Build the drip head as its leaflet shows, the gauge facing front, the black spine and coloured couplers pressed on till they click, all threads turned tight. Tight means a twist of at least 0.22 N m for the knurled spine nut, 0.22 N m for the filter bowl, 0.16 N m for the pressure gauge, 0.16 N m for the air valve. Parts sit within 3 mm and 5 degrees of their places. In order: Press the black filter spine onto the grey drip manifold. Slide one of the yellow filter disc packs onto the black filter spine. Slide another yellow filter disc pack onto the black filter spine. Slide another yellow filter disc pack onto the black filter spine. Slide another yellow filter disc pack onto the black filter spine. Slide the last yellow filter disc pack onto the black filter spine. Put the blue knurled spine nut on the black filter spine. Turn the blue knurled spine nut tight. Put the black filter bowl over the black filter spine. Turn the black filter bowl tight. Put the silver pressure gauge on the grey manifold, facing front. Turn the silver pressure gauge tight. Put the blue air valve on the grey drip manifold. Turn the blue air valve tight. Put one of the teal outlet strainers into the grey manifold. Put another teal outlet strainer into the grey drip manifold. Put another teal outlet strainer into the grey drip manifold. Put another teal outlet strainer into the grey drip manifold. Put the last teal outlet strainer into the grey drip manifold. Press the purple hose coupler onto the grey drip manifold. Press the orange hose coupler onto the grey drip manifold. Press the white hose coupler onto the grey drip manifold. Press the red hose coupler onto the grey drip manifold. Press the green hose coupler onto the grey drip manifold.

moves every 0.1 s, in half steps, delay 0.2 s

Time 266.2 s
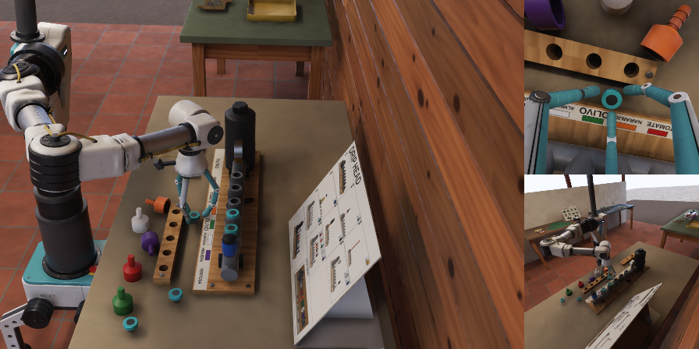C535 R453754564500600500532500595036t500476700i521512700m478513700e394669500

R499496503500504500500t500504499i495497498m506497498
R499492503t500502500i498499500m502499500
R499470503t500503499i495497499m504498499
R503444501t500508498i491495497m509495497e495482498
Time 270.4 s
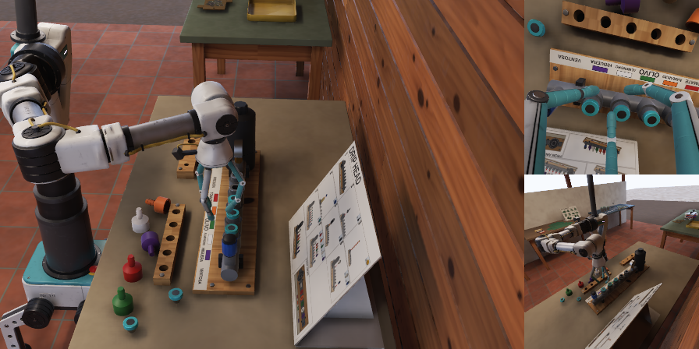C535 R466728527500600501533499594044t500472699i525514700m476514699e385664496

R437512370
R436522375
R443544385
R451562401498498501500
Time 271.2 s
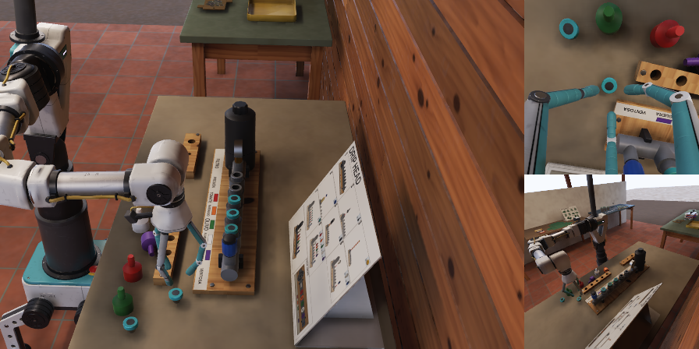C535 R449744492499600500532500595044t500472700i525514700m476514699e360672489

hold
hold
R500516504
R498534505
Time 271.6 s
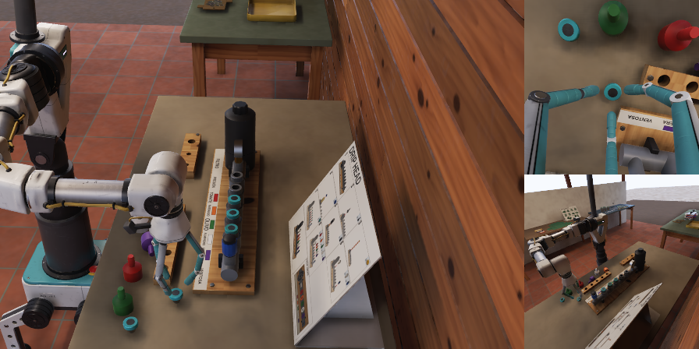C535 R449745492500600500532500595044t500472700i525514700m476514699e359672489

R498544505
R498540505
R497526503
hold
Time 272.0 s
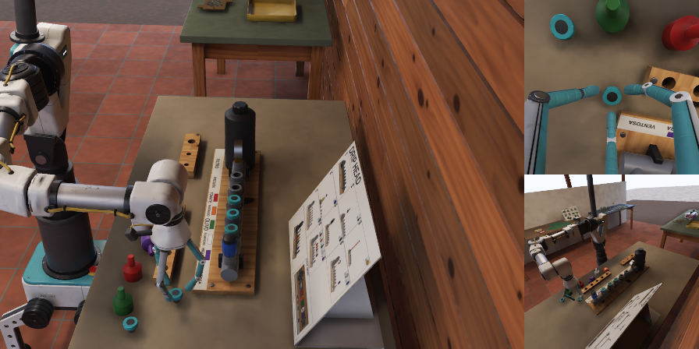C535 R449752492499600500532500595044t500472700i525514700m476514699e360673489

hold
hold
Rt500504500i497499500m502499500
R499496503499502498500t500506500i495498500m504498500
R499496503499504498500t500506500
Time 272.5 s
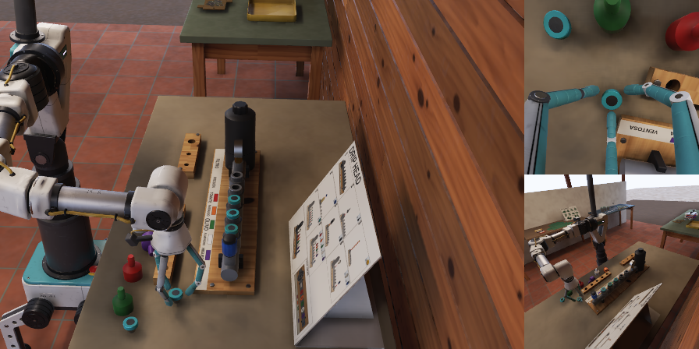C535 R449754492500600500532500595044t500472700i525514700m476514699e360673489

Rt500505500i496497500m504498500
R499498503500504500500i496497500m504498500
R499494503i499499500m501500500
R499470503t500506498i494497498m506497498
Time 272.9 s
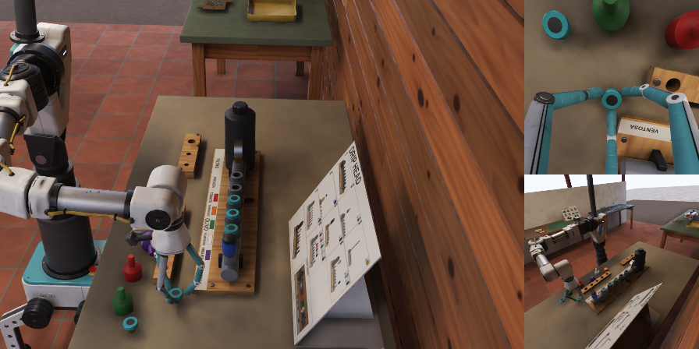C535 R449754492500600500534500594031t500480700i519511700m481511699e359673489

R500438506t500510497i489494496m511494497
R504402520t500511497i487492496m513492496
R512380540t500510497i487492496m513492496
R524384570500498500500
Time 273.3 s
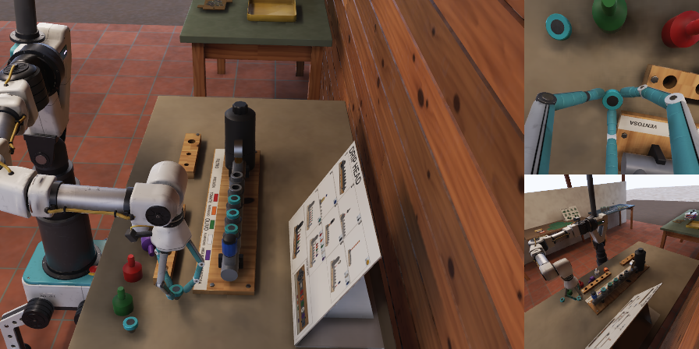C535 R449748493500600500535500594028t500482699i518510699m482511699e359672489

R535402598t500508497i489493496m511493496
R545432622i490494497m510494497
R550454635t500507498
R553472640t500509498i488493496m512493496
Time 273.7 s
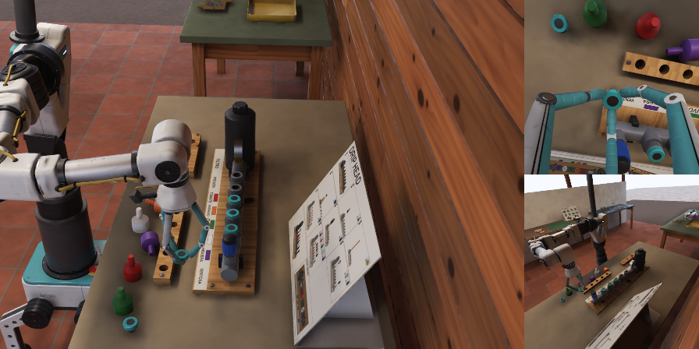C535 R454729506501600500534500594027t500482699i518510699m482511699e369669491

R553482642i487492495m513493495
R552486643502498499500
R552488643t500509497e589448544
R551490641i487493496m512493496e588442551
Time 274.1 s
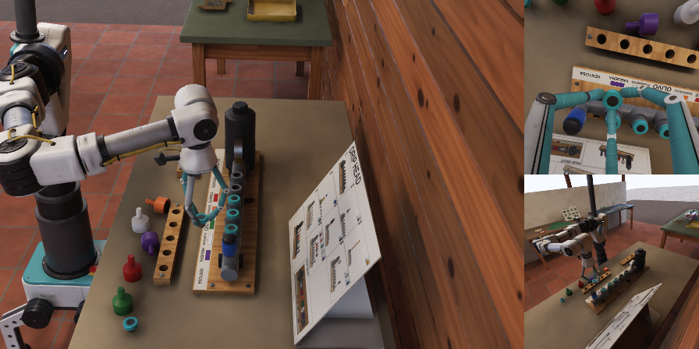C535 R464724530500600499534501594027t500482699i518510699m482511699e386666496

R551490641500500500500
R549498638
R547506628502498499500
R534518599502498499500
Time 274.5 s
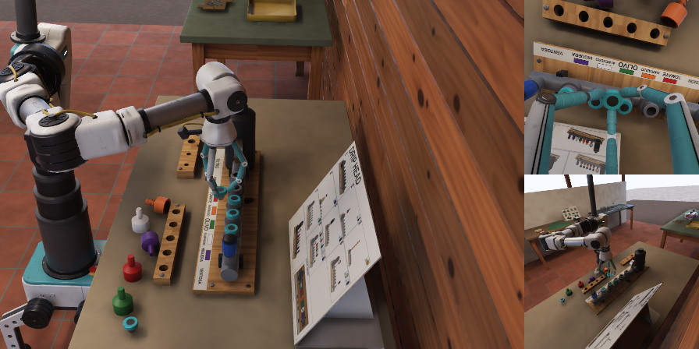C535 R476723559500600499533501594027t500482699i517510699m482511699e404658507

R520526565
R508522531
hold
Ri486493495m513493496
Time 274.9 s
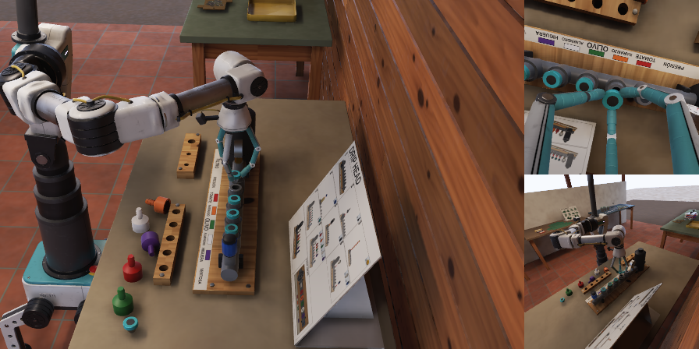C535 R481727572499600500532500595027t500482699i517510699m482511699e413658515

hold
hold
R496508502
R496518500499500498500
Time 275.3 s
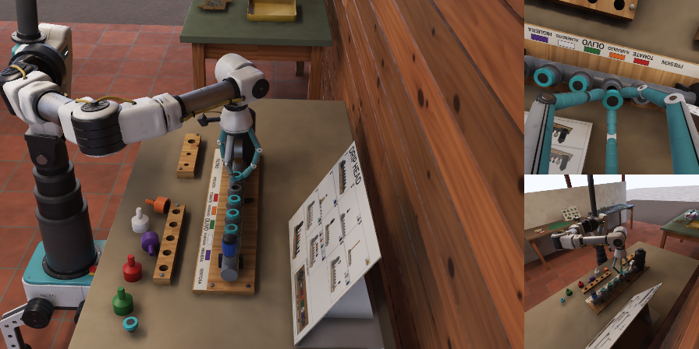C535 R481727572500600500532500595027t500482699i517510699m482511699e413658514

R496526500
R497528499
R498528501
R498526501m514494495
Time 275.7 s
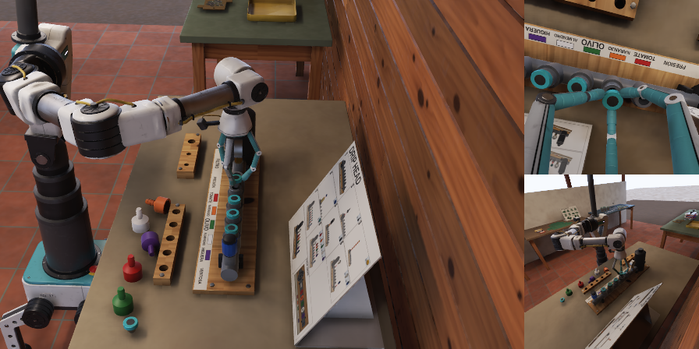C535 R481732572501600500532500595027t500482699i517510699m482511699e413660514

R496516502
hold
hold
R499498503t500506499i490494497m511495497
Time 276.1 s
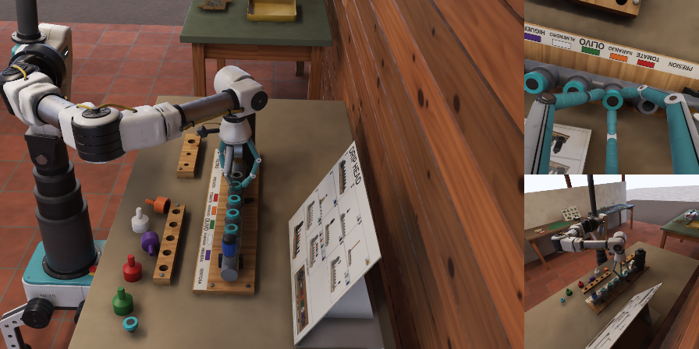C535 R481735572501600500532500595027t500482699i517510699m482511699e413662514

R499498503500502500500t500502499i497498499m504498499
Rt500499500i501500500m499500500
R499496503500504500500t500499500i501501500m499501500
R498480501t500498500i501501500m498501500
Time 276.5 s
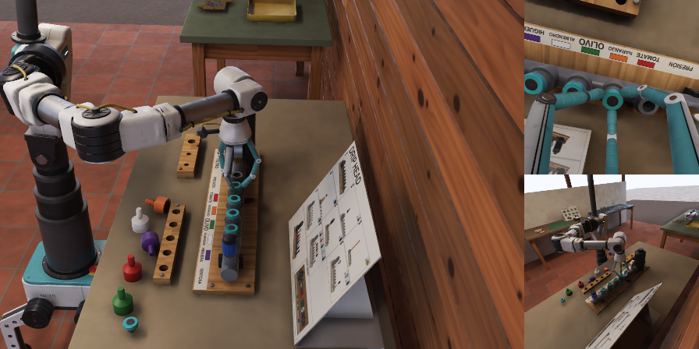C535 R481735572501600500533500594029t500481699i518511699m481511699e413662514

R493462494t500498500i502501500m498501500
R481456469t500493500i504503500m495503500e472484479
R464462439t500493500i504503500m496502500e449490460
R449476406500498500500i503502500e422500441
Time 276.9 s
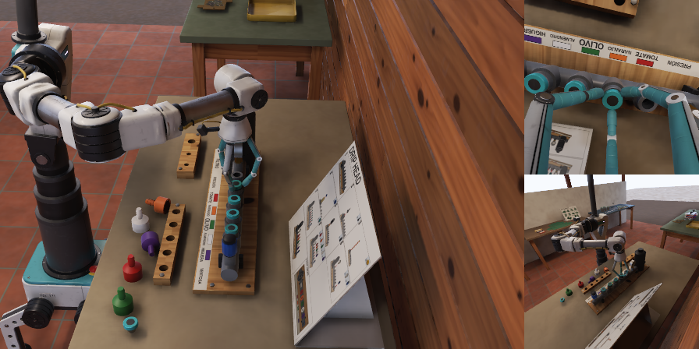C535 R480731571501600500534500594033t500479699i520512699m479513699e411660512

R436488386
R432498374i501500500
R431502373
R430504371t500499500
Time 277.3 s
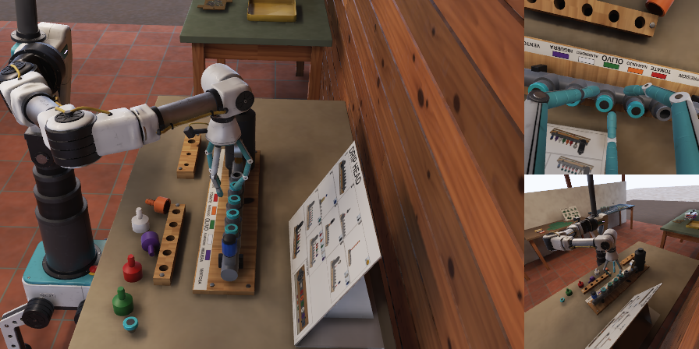C535 R470728551501600500534499594043t500472699i524514699m476514699e395661501

R430504371
R431504373
R431504373
R431506373
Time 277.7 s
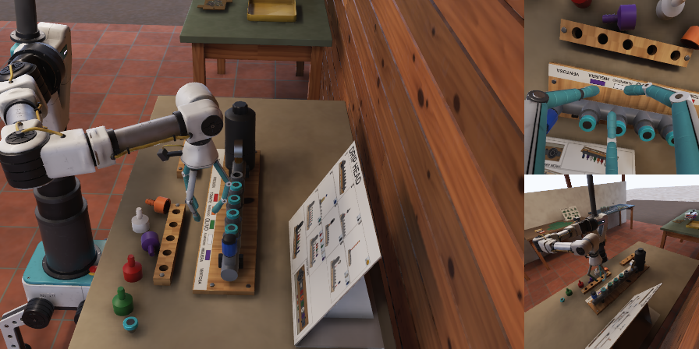C535 R459729530501600501534499594044t500472699i524514699m476514699e375666492

R431506373
R430506371498498501500
R428506371
R429510373
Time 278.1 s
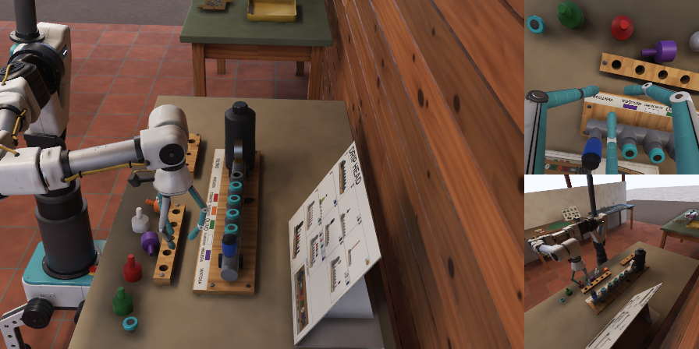C535 R445731504501600501533499594044t500472699i524514699m476514699e357671489

R432516374e435524500
R434532380
R440548390
R458556422498500501500
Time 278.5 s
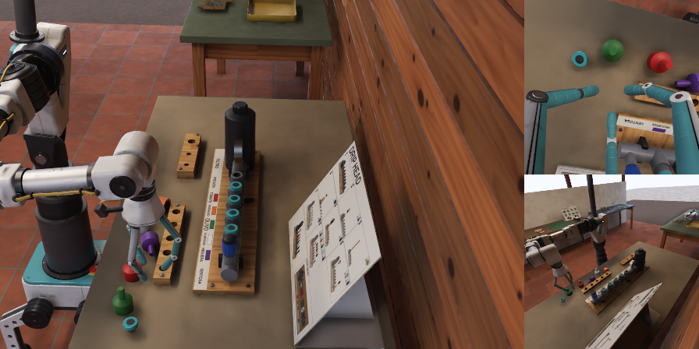C535 R433735481501600501533499595044t500472699i524514699m476514699e344675489

R474558457
R490540485
hold
hold
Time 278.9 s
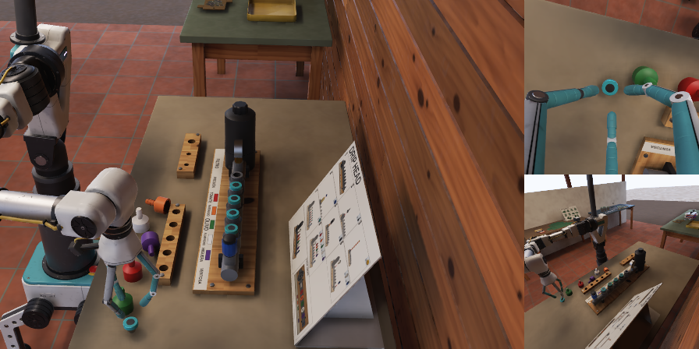C535 R427744470500600501532499595044t500472699i524514699m476514699e339676489

hold
hold
R500516504
R500534504
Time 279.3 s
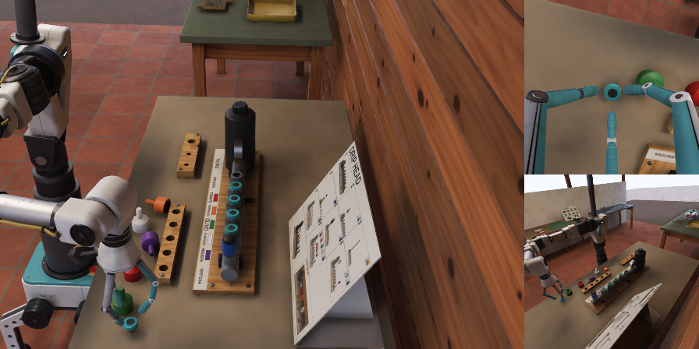C535 R427745470500600500533500595044t500472699i524514699m476514699e339676489

R500544506
R500540504
R500524504
R497510503
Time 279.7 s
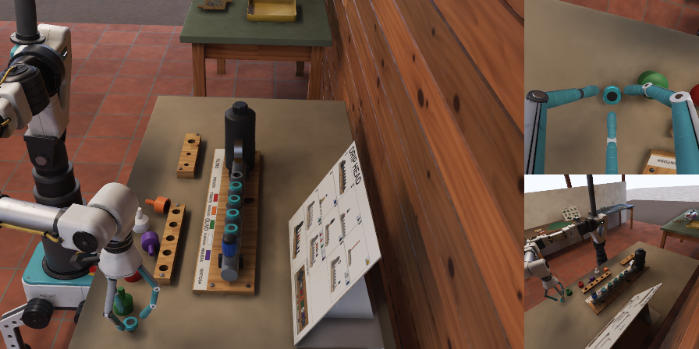C535 R427751470500600500533500595044t500472699i524514699m476514699e339676489

hold
hold
hold
Rt500502500i498499500m501499500
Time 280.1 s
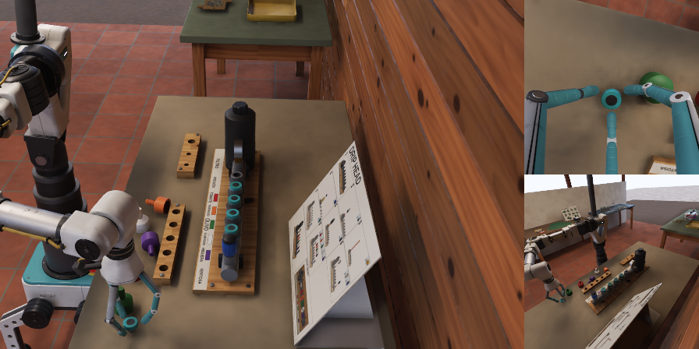C535 R427754470500600500533500595044t500472699i524514699m476514699e339676489

R499496503500502500500t500507500i496498500m506496500
Rt500509500m508495500
R499498503500504500500t500504500i496498500m503498500
Rt500503500i496498500m503499500
R499498503500504500500t500500501i499499500m501500500
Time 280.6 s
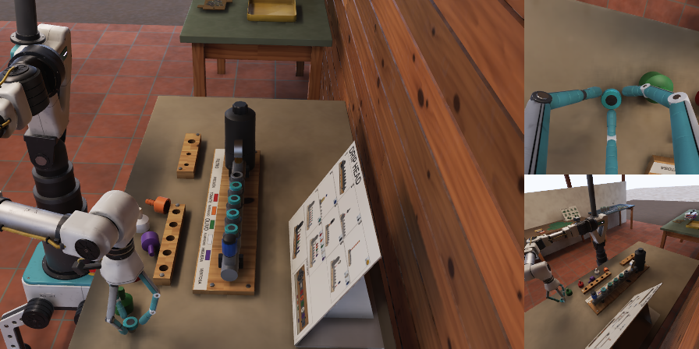C535 R427754470500600500534500594031t500479699i520512699m482510699e339676489

Rt500505499i495496498m506496498
R499492503t500507498i491495497m509494497
R499468503
R500440506t500508498i490495498m510495498
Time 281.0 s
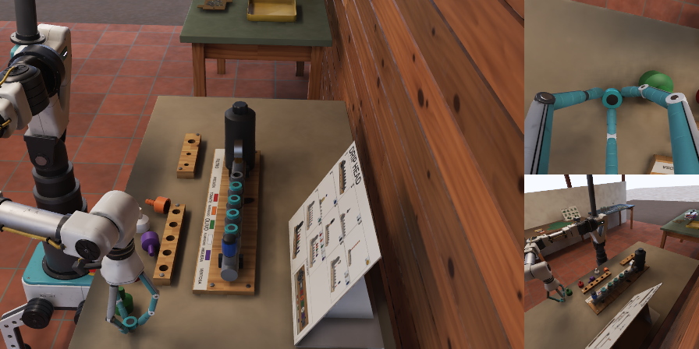C535 R427754470500600500535500594028t500480699i519511699m483510699e339676489

R508408525i490494497
R518390549m510495497
R533398582m510494497
R546418609t500509497i488493496m512493496
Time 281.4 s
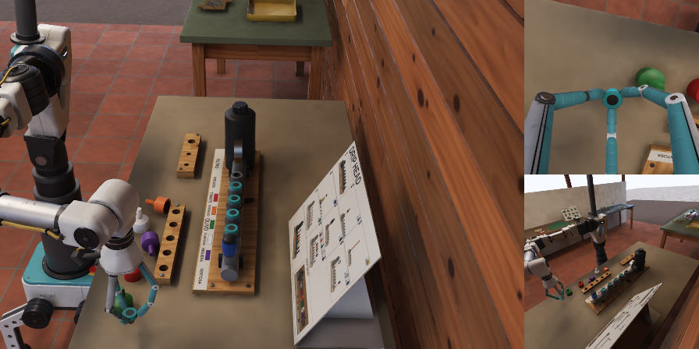C535 R429740474500600500535500594028t500481699i518511699m483510699e340675489

R556446626500498500500t500510497i487492495m513492495
R559464634
R558478636500498500500m514492495
R558484638
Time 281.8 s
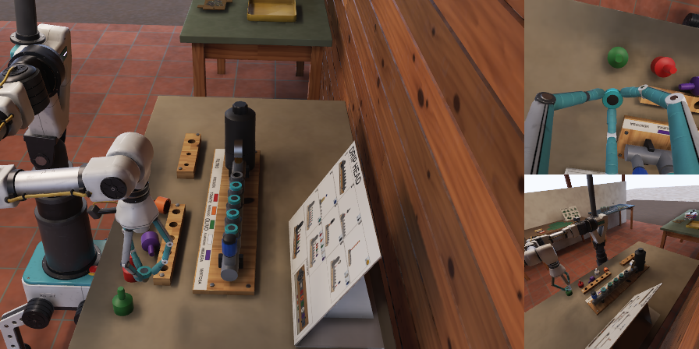C535 R438729494501600500535500594027t500481699i518511699m483510699e350673489

R559486640501498502500e593484510
R560486637e597482515
R560486637502498499500e600478522
R558488638502498499500e603478530
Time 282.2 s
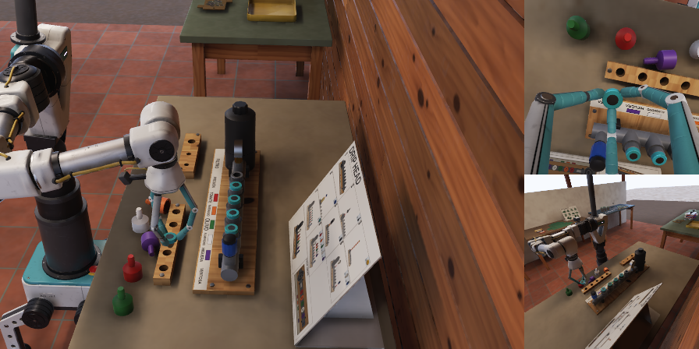C535 R450727519500600499534501594027t500481699i518511699m483510699e367670490

R558486638
R559486640502498499500
R558488638
R560488637
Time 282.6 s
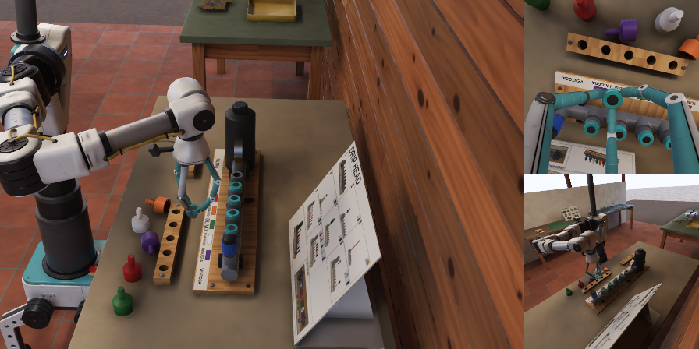C535 R461725544500600500533501594027t500481699i518511699m483510699e387666497

R560488637499498498500e605480567
R558490638
R557494635
R553504625502498499500
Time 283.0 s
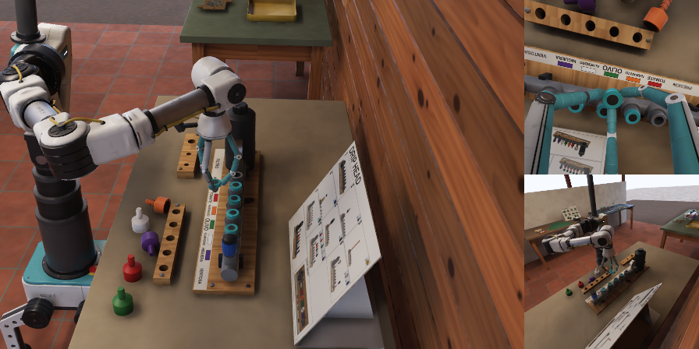C535 R471723565500600499532501595027t500481699i518511699m483510699e408662509

R538516595
R523526562502498499500
R509520529
hold
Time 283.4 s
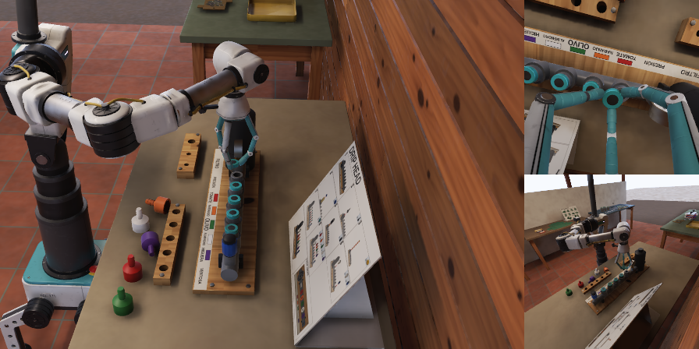C535 R480725585499600499531501595027t500481699i518511699m483510699e421662521

hold
hold
R498508501501500497500
R499518498
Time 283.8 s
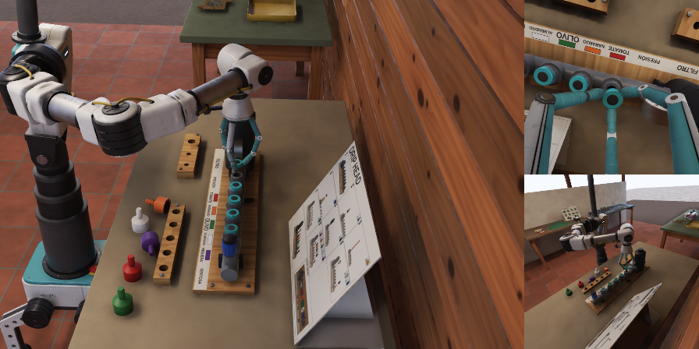C535 R481727588500600500531500595027t500481699i518511699m483510699e422663522

R497526499
R498526501
R499528503
R499526503
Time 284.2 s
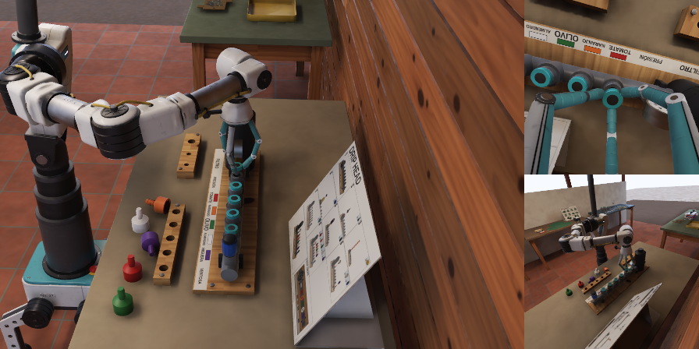C535 R481731587501600501531499595027t500481699i518511699m483510699e421665521

R498518501
hold
hold
Rt500507498i490495497m511495496
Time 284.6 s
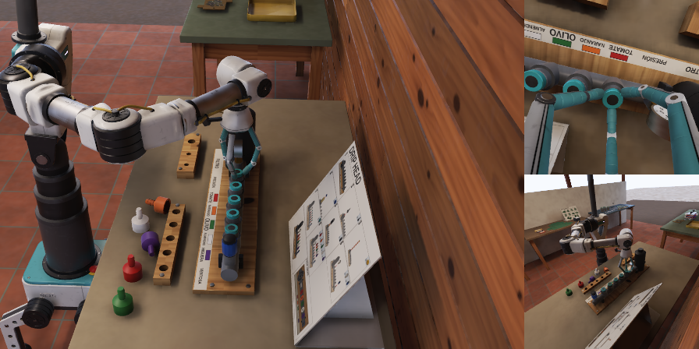C535 R482735587501600500531499595027t500482699i518511699m484510699e421667521

R499498503499502498500t500502499i497498499m504498499
Rt500499500i501500500m499500500
R497496503500504500500t500499500i501500500m499500500
R496478500t500498500i501501500m498501500
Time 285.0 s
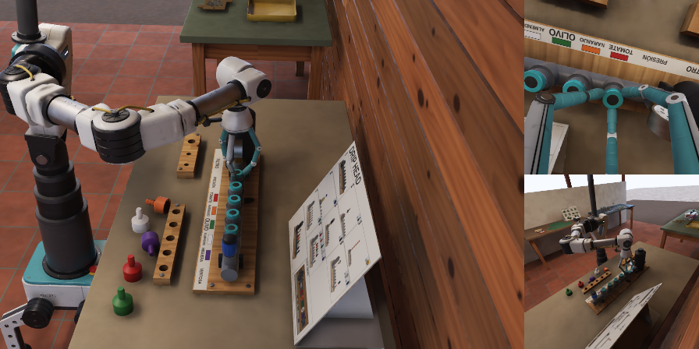C535 R482735587501600500532499595030t500480699i520511699m483510699e421667521

R491460493502504499500t500498500i502501500m498501500
R468456470504514494500t500495500i504502500m495503500
R441468440508526488500t500495500
R416486409515538483500i502501500
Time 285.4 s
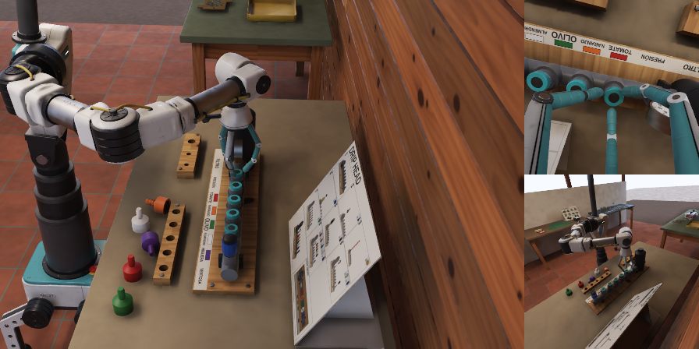C535 R480730585502600501535498594035t500477699i522513699m480512699e419665518

R400496392520546481500
R390506383523550482500
R387510382526552483500t500499500
R390514383529550486500
